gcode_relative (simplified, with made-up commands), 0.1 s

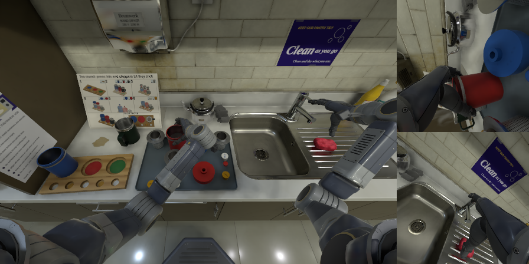R 540 -485 223, 21 0 -98, 98 1 21, 96, tips -12 -11 117, 26 138 102, 4 140 113, -16 134 108, -36 121 88. L 576 99 100, 13 72 -68, -99 17 0, 84, tips 17 4 125, 21 -95 125, 4 -95 126, -13 -95 122, -28 -102 103. Base. Head 0 49. Camera 112 -2 651, 66 0 -75, 0 -100 0

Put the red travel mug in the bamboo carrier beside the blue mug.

T2 G91 G1 X0.2 Y0.1 Z9.9 A0.0 B0.0 C0.0 S68.8
